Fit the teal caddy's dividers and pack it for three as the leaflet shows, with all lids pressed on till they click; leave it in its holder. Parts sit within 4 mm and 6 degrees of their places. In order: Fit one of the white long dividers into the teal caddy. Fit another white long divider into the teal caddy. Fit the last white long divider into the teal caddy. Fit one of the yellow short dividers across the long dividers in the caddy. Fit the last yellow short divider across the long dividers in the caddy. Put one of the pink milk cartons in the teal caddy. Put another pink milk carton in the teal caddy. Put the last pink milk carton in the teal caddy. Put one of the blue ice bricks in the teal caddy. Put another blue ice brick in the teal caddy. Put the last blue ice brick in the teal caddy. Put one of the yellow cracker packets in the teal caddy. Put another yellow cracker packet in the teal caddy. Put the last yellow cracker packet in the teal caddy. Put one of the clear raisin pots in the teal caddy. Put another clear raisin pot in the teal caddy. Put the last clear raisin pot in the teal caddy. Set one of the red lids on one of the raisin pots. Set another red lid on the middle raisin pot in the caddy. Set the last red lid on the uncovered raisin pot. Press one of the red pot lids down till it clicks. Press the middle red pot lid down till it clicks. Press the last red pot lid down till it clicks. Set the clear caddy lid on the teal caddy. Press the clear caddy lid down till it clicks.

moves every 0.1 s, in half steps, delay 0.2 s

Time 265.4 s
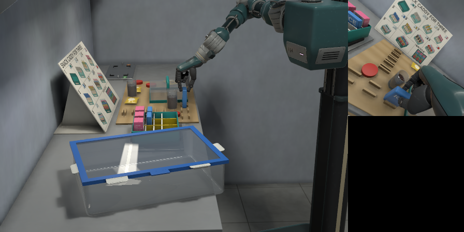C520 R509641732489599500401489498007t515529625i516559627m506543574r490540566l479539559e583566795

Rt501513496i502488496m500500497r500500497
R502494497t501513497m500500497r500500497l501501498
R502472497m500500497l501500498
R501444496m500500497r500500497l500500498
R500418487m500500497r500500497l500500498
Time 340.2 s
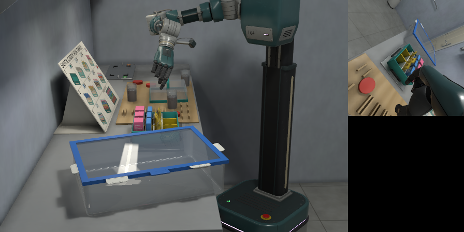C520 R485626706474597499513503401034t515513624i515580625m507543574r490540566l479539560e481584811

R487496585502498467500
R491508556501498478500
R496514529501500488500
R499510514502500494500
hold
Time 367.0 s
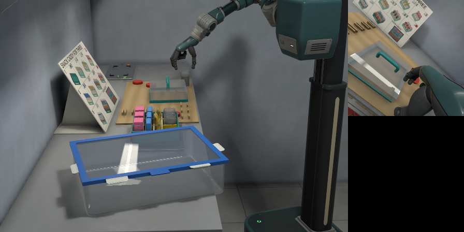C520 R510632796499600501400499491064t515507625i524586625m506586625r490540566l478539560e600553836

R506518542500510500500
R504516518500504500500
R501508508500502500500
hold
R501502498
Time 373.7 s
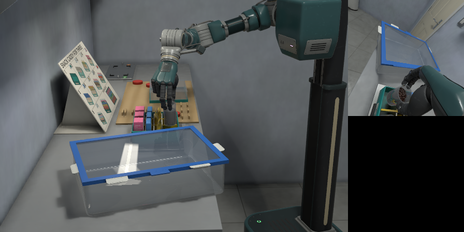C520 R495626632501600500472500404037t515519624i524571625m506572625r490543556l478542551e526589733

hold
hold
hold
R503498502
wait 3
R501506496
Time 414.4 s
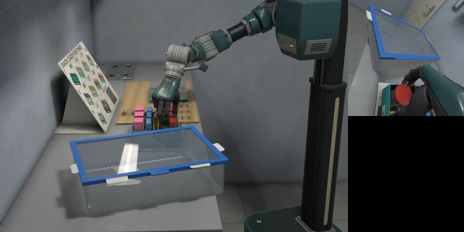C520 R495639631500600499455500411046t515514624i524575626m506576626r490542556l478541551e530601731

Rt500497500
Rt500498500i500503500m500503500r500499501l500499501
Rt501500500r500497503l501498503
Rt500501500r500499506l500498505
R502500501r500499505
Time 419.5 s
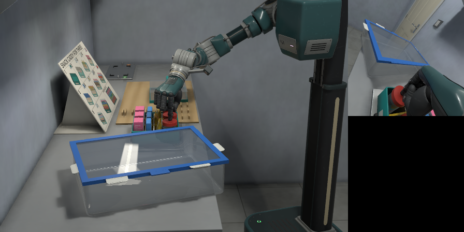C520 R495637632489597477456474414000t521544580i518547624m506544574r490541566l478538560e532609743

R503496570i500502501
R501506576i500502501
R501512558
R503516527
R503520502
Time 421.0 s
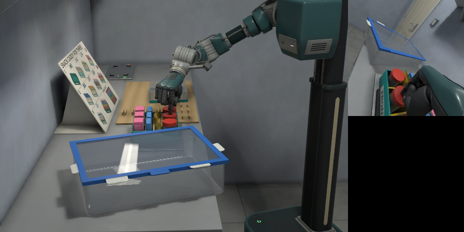C520 R495638648489597476456474414000t521544580i517548624m506544574r490541566l478538560e532610759

R503478547
R499492572
R500504577
R501512558
R501516526
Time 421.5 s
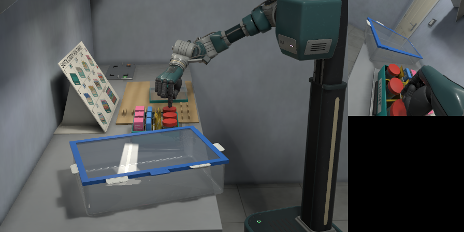C520 R495634659488597477456474414000t521544580i517548625m506544574r490541566l478538560e533609767

R500518503
R502520497
R504520498
R504528501i500501500
R503530500
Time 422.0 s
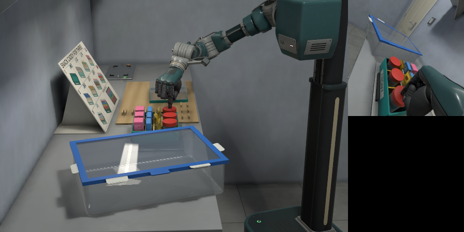C520 R495638665488596476457473414000t521544580i517548624m506544574r490541566l478538560e535610774

hold
R503520500i500501500
R504506501i500501500
R504500501
hold
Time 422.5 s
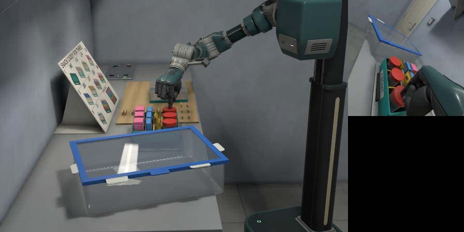C520 R495638665488596475457473414000t521544580i517546624m506544574r490541566l478538560e536610774

R504500501
hold
hold
hold
R501490498
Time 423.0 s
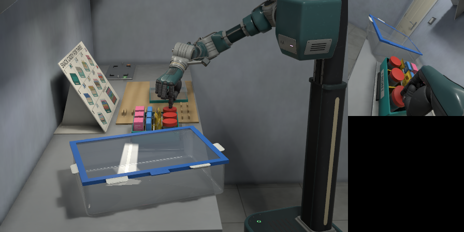C520 R495638665489597477456474414000t521544580i518546624m506544574r490541566l478538560e535610774

R501478498i499502501
R501466498i500501500
R504466498i500502501
R504478498
hold
hold
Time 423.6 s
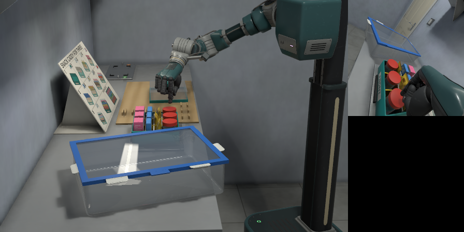C520 R495632665489597477456474414000t521544580i518546624m506544574r490541566l478538560e534608774

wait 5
Rt500500502i499504501
Rt499498518i499518504m499501511
Rt497481538i501539504m498514534
Rt495458541i504546502m499537547
Rt495448525i505538498m501557538l501501499
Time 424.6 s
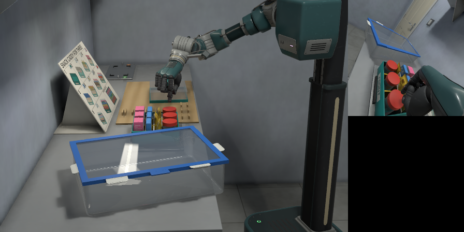C520 R495631665489597477456474414000t521544590i517556627m506543581r490541566l478538560e534607774

Rt497462507i506525495m502549517
Rt499480498i504515496m502529502
hold
Rm500504500
Ri500503499
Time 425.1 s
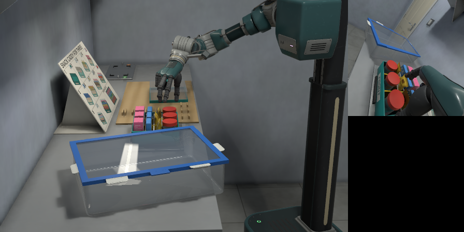C520 R495631665489597477456474414096t515489623i524603625m507605625r490541566l479539559e534607774

R502494501500502500500t500508501i500497500m500495500
R501478516501506498500t500514501i500491501m500489500
R500464537502512497500t500515501i500488501m500488500e499478529
R499474572504520495500t500513500i500488500m500488500e511482556
R497492598505528494500t500513500i500489500m500488500e526488576
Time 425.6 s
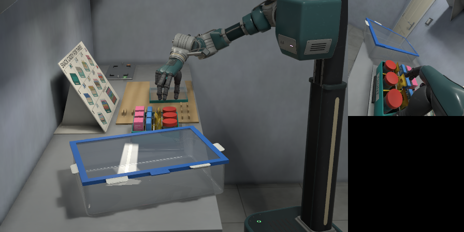C520 R495629667489597478454475415085t515498624i524598626m507599625r490541566l479539559e534606775

R498504610505534494500t500515500i500489500m500488500e534488582
R495504611505534494500t500508500i500489500m500488500
R495506611506534492500t500504500i500489500m500489500
R495504611506534492500t500502500i500495500m500495500
R496504609506534492500i500496500m500496500
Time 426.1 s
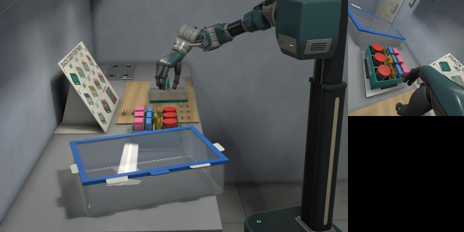C520 R493627694489598484431481430049t515516624i524580626m506580625r490541566l479539559e540602794

R495502611506534492500t500499500m500499500
R495502611506532492500t500507499i500494499m500495499r500500499l500500499
R495502611506532492500t500502500i500499500m500499500r500499500l500500501
R495502611508534493500t500507499i500497499m500497499r500500499l501500500
R495502611506534495500t500498500i500502500m500501500r500500501
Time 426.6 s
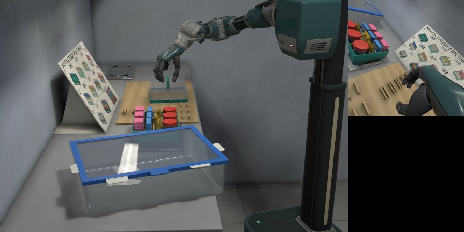C520 R492628725492599491412489454038t515520624i524572625m506573625r490541566l478539559e552595812

R495504611505534494500
R495502611506534492500m500502501
R497502612506534492500
R497504605505532494500
R498512576504522495500
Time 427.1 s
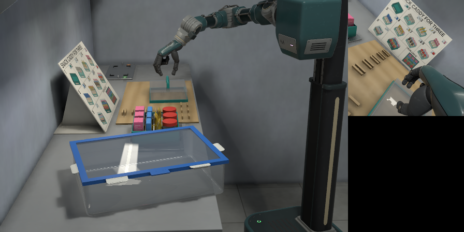C520 R491629755497600498401497483040t515519624i524574625m506574625r490540566l479539559e565582826

R501518543504512498500
R500516520504508498500
R501506508
hold
R503500500
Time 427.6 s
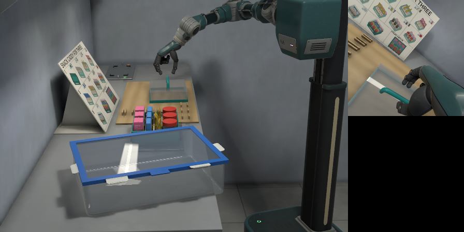C520 R490632770500600501400500499040t515519624i524574625m506575625r490540566l479539559e572575830

hold
hold
R507514498499496502500t500503501i500497501m500496500
R510528497499492502500t500505501i500496501m500495500
R508534499t500505500i500495500m500495500
R504530498t500506500i500493500m500494500
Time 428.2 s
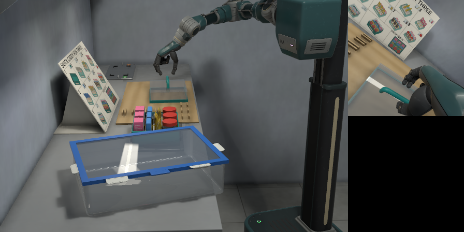C520 R491635770500600500400500497038t515520624i524573626m506573626r490540566l479539559e573574830

R502524497t500505500i500493500m500495500
R501514498t500504500i500494500m500494500
R503506500t500505500i500493500m500494500
Rt500505500i500493500m500494500
Rt499505500i500493500m500494500
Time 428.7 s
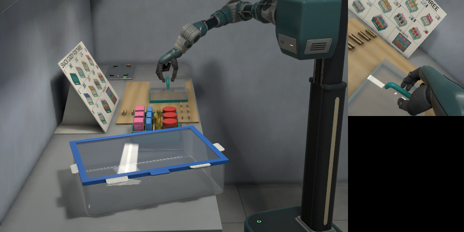C520 R491641770500600500400500495022t515527625i524564626m506565626r490540566l479539559e572576830

Rt499505500i500493500m500494500
Rt500505500i500498499m500494500
Rm500494500
Rt501505498i499495498m500498498r500500499
Rt501510497i498491498m499496497r500500497l500500498
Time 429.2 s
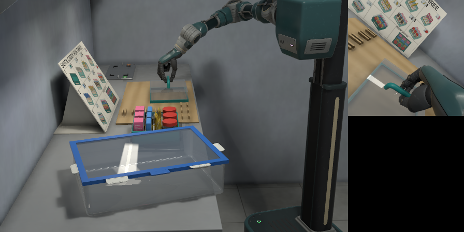C520 R491641770500600500400500495008t515533625i524556626m507556626r490540566l479539559e572576830

Rt501515494i498489497m499493495
Rr500500497l500500497
Rt502516495r500500497
Rt502515495r500500497l501501498
R501496498r500500497l501501498
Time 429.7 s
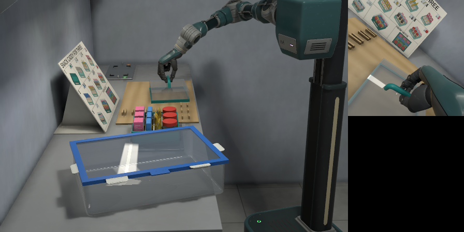C520 R491641770500600500400500496005t514535624i524554626m506555625r490540563l479539557e573576830

hold
R501496498r500500497l500500498
hold
Rr500501497l500500498
hold
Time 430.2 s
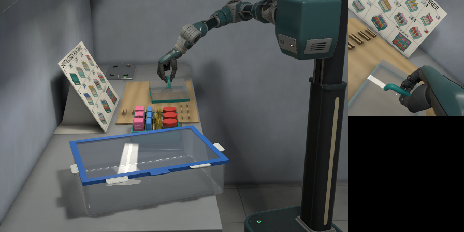C520 R491641770500600500400500495005t514535624i524554626m506555625r490540560l479540554e572576830

R504482498
R504458498r499501499l500501499
R502430491
R500408480
R499406457t503515495r500502499l500501499
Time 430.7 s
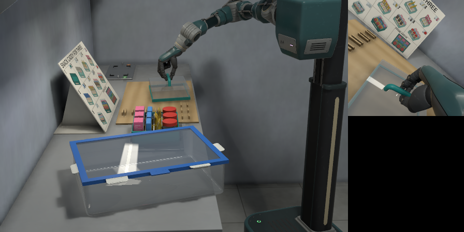C520 R491637770500600500400500495005t514535624i524554626m506555625r490541557l479541552e573575830

R498420429e450534473
R498446406500500500500
R494468394
R495486389
R495492389
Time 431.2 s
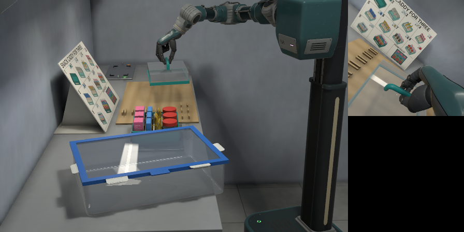C520 R490617757499600500400499496005t515535624i524554626m506555625r490543556l478542551e563580825

R495494389
R496494388e429530408
R496496388e436520405
R495496389e444516401
R495496389e451512399
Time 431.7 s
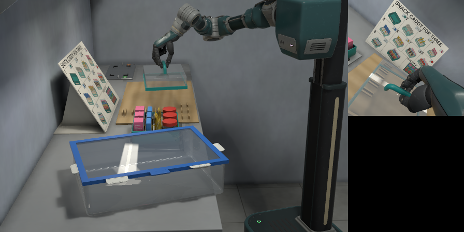C520 R488615725500600500400500496005t515535624i524554626m506555625r490543556l478542551e538594796

R497496390500502500500e458506399
R497494390e463498395
R496494388
R496496388
R497496390
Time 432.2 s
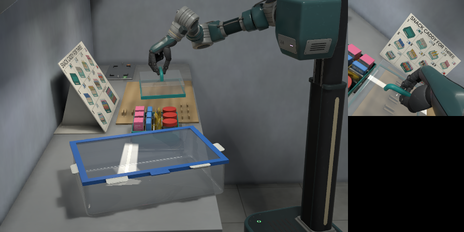C520 R486615698501600500400501497005t515535624i524554626m506555625r490543556l478542551e529596774

R497494390
R498494389
R498496389e501476398
R497494390
R498500409
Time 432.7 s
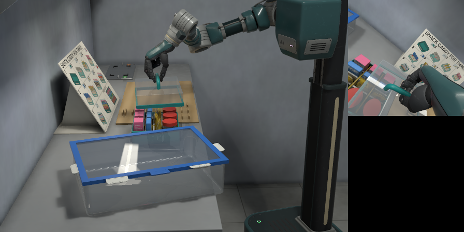C520 R484614669501600500400501497005t515535624i524554626m506555625r490543556l478542551e525594746

R501510438
R501514468
R501508486
R502504494
R502500497
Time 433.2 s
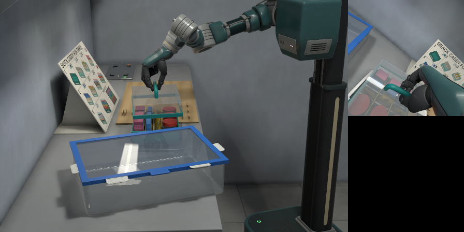C520 R483616649501600500400501497005t515535624i524554626m506555625r490543556l478542551e527590727

hold
hold
hold
hold
hold
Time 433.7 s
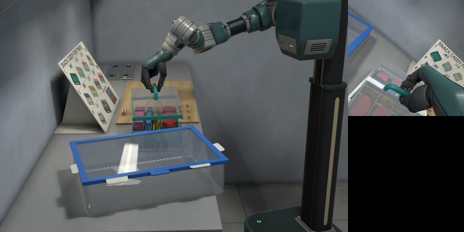C520 R482617648501600500400501497005t515535624i524554626m506555625r490543556l478542551e528590727

R503500502
hold
hold
hold
R503498500500502500500
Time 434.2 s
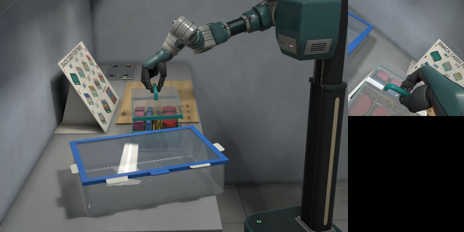C520 R482617648501600500400501497005t515535624i524554626m506555625r490543556l478542551e527590727

R502500497500504500500
R502502497497506500500
R502504497494506501500
R501506498494506501500
R501504498497506500500t503516495m500494498
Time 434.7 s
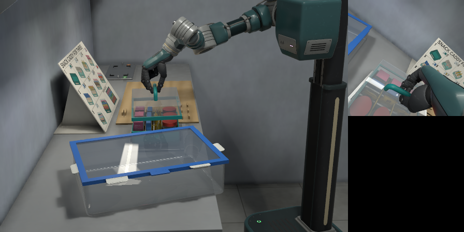C520 R482618648501600499400501500005t515535624i524554626m506555625r490543556l478542551e528590727

R503502500
R503500500499502502500
hold
hold
hold
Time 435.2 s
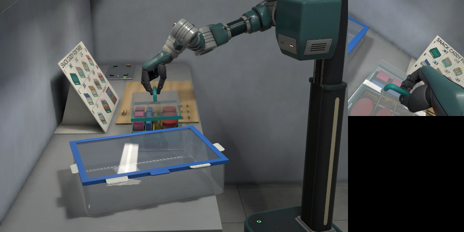C520 R482619647500600496400500504005t515535624i524554626m507556626r490543556l478542551e528592727

R503500500503502500500
R506502499506504502500
R506508499
R503512500
R502516501
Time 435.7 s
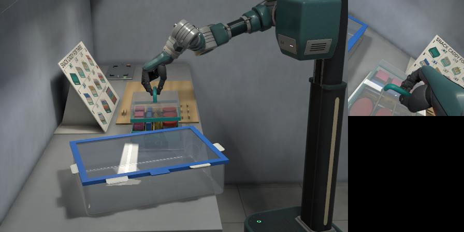C520 R483620647499600498400499505005t515535624i524554626m507556626r490543556l478542551e528592726

R503516500
R503516500
R503516500
hold
R503502500
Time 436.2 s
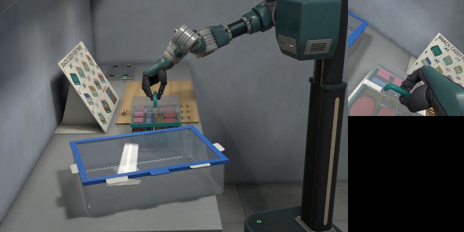C520 R482624648499600499400499505005t515535624i524554626m507556626r490543556l478542551e529594726

hold
hold
R502502501
R502506501
R500510500502500501500
R500512500
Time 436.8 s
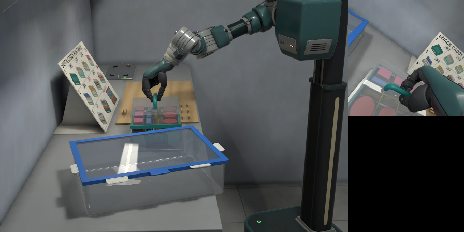C520 R482626648499600499400499505005t515535624i524554626m507556626r490543556l478542551e529595726

R503514500
R503514500e500502503
R503508500t504515495m499493496e499498502
R502502501
hold
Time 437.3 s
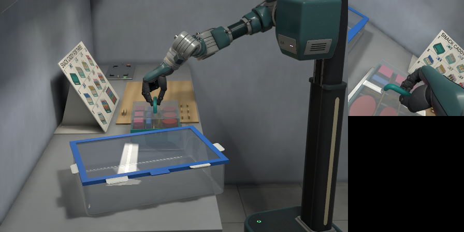C520 R482629648498600499400498505005t515535624i524554626m507556626r490543556l478542551e530596726

hold
Rt502508498i499496499m500497499
Rt499500500i500499500m500500501
Rt500499500i500501500m500501500
Rt500498500i500502500m500501500
Rm500502499
Rt500498500i500503500m500503500
Rt500493500i500510500m500508500r500498504l500498503
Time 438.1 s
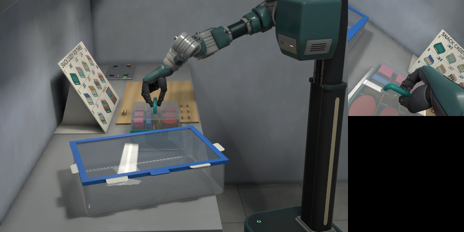C520 R482630648498600499400499505009t515533625i525555626m507557626r490543556l478542551e530596726

Rt500494500i499509499
Rt500497500r500498507l501498506
Rr500500504l501500504
Rt500501500r500500503l501500502
Rr500500502l500500502
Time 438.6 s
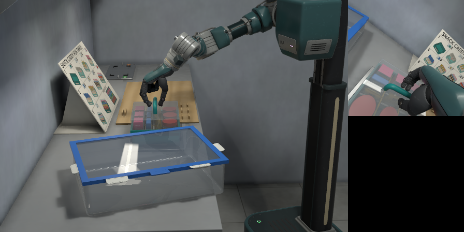C520 R482630648498600499400498505023t515527625i524565625m507565626r490541562l478540556e530596726

R503506500r500500502
R503516500r500500502
R503524500r500500502l500500501
R503526500
R503524500r500499501l501500501
R502532501t501500500
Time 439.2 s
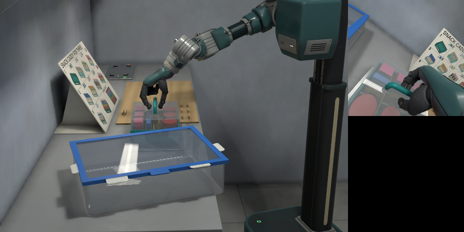C520 R482633648498600499400498505023t514528624i524565625m507565626r490541565l478540558e530598727

R500534500
R500534500m499500500l500499501
R500526500t502499501
R499512502t502501500i500499500m500498499
R500498503t502505499i500497499m500496498r500500498l500500498
